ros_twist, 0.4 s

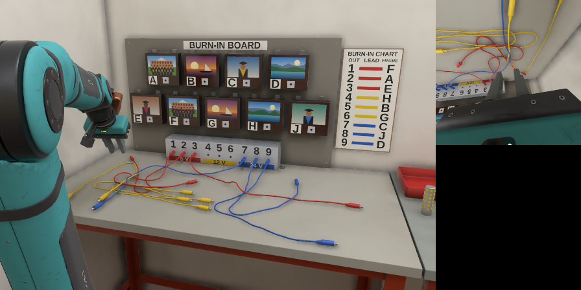R 481 246 941, 53 18 -83, -33 94 0, 24. Camera -325 -465 1277, 86 41 -30, 43 -90 -1

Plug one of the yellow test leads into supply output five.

twist: {linear: {x: -0.033, y: 0.012, z: 0.011}, angular: {x: -0.01, y: 0.02, z: 0.93}}
gripper: {position: 0.024}
